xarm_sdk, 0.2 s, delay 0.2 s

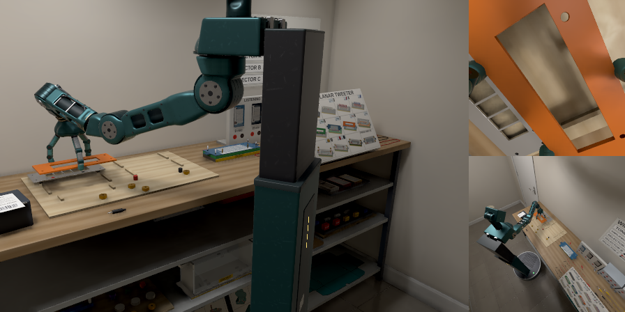R 655 -43 89, 0 0 -100, -4 100 0, 129, tips 0 -72 154, 66 38 152, -60 35 153. Base. Camera -350 898 503, 38 -88 -29, -92 -40 2
arm.set_servo_cartesian([654.8, -43.1, 89.3, 179.9, 0.0, -177.9])
arm.set_gripper_position(740)
arm.move_thumb(0.0, -71.7, 153.6)
arm.move_index(66.4, 38.3, 152.2)
arm.move_middle(-60.2, 34.7, 153.3)
base.move(0.0, 0.0, 0.0)

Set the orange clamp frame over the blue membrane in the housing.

arm.set_servo_cartesian([654.8, -43.1, 89.6, 179.9, -0.1, -177.9])
arm.set_gripper_position(656)
arm.move_thumb(0.0, -66.8, 154.4)
arm.move_index(51.6, 30.5, 154.8)
arm.move_middle(-51.7, 29.7, 154.8)
base.move(-0.1, 0.0, -0.4)
